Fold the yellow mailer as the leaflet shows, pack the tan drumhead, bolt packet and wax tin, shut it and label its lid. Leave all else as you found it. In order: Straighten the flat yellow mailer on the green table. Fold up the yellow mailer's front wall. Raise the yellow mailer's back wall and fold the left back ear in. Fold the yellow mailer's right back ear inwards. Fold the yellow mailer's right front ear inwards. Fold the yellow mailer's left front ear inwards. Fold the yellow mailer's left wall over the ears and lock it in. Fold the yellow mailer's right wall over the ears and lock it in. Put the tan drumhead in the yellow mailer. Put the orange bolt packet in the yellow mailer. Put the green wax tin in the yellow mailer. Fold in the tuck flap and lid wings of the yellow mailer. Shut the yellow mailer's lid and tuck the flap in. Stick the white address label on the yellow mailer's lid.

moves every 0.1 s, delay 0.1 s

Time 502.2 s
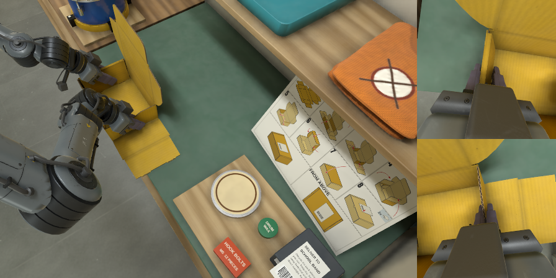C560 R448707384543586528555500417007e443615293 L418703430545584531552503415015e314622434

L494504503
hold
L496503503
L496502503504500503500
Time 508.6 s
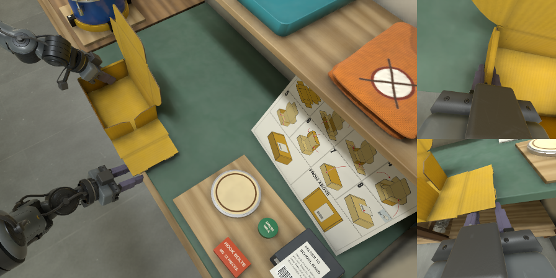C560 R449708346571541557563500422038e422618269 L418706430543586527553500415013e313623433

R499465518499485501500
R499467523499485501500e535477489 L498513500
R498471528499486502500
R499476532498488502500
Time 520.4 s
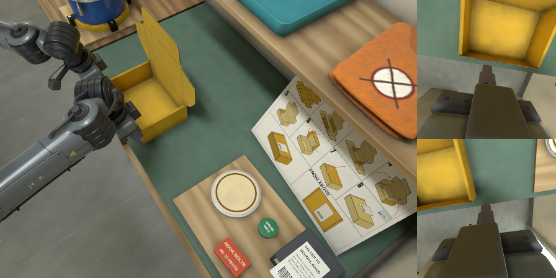C560 R450681355516598510557499418000e391625281 L424681393515598510555500417000e332628419

hold
hold
hold
hold
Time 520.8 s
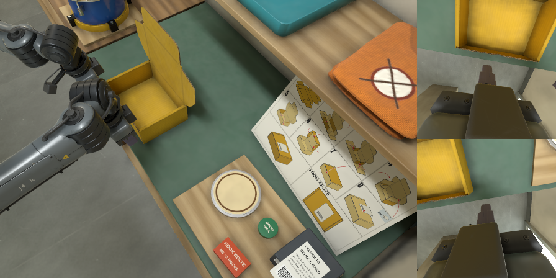C560 R450681354516598508557498418000e391625281 L424681393514598510556501417000e332628419

hold
R500500500
L501500500
L503500501
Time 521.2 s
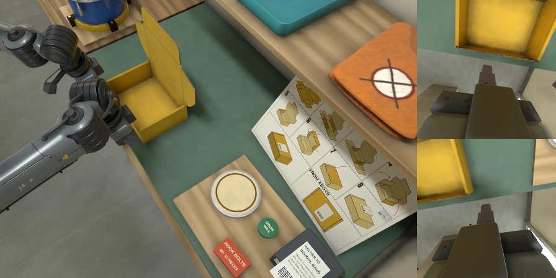C560 R450681355516598508557498418000e391625281 L424681393514598510556501417000e332628418

hold
hold
hold
B501500498
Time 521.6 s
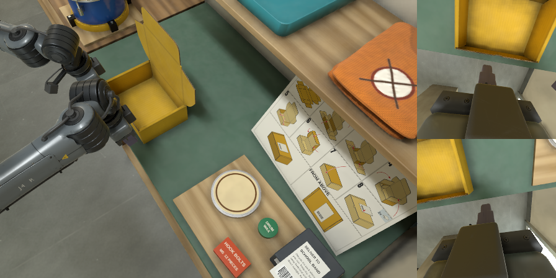C560 R450681354516598508557498418000e391625281 L425681393514598510556501417000e333628418

B505500491
B510499480
B516498468
B522497457
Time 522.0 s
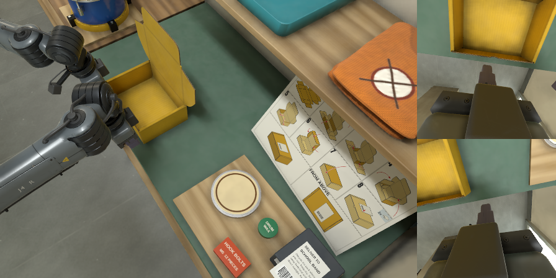C560 R453682351516598507552498415000e391625281 L431681391515598509551501414000e340628421

B528496447
B532495439
B534494433
B536494429
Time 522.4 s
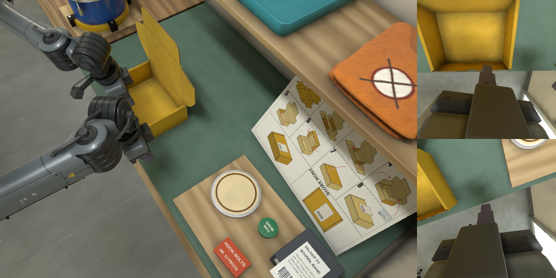C560 R465681338517598504536498407000e390625281 L450681382517598507534501406000e367628428

B538494426
B538494425
B537494426
B536494429
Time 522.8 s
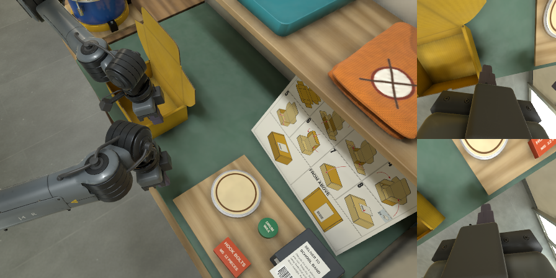C560 R476681320518598500513498401000e389625281 L471681366518598503511501401000e401628430

B534494435
B530495442
B525496450
B520498460
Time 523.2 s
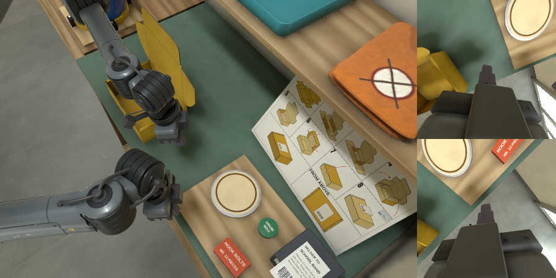C560 R481681303517598497495498400000e389625282 L485681349518598499493501400000e427628426

B515499471
B509499482
hold
hold
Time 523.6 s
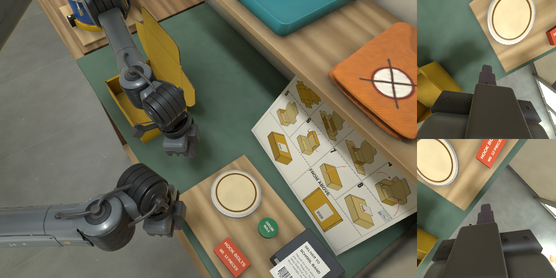C560 R482681298517598496489498401000e389625282 L489681343518598498487501401000e436628423

hold
hold
hold
hold
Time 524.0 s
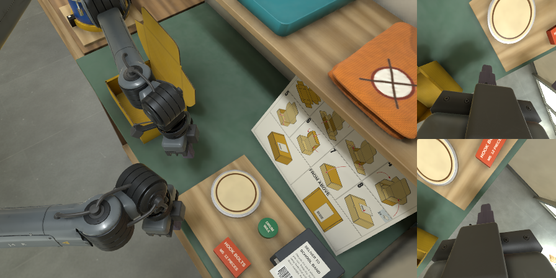C560 R482681298517598496489498401000e389625282 L488681344518598498487501401000e436628423

R503501501 L503501501
R520503503500499500500 L516503503500498501500
R537506505501497501500 L531506506500497501500
R545507507501497501500 L538508507500497501500
